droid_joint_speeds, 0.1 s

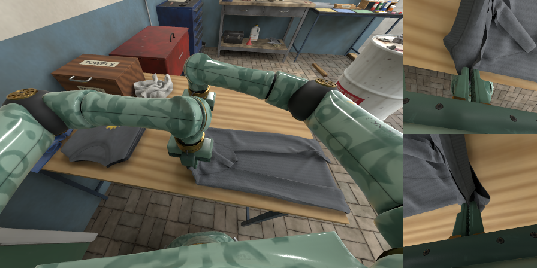R joints 91 12 -83 78 111 -111 -64, 560 -32 907, 9 0 -100, 26 96 2, 3. L joints 93 14 -91 117 119 -111 124, 357 4 906, -1 1 -100, -25 -97 0, 6. Torso joints 273. Base. Head -5 52. Camera 168 -7 1301, 61 -5 -79, -9 -100 0

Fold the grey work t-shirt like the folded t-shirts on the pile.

[0.18, 0.28, 0.04, 0.23, 0.41, -0.20, 0.06, 0.99, 0.29, -0.29, 0.06, -0.15, 0.30, 0.01, 0.14, 0.93, 0.000, 0.000, 0.000, 0.00, 0.00, 0.00]
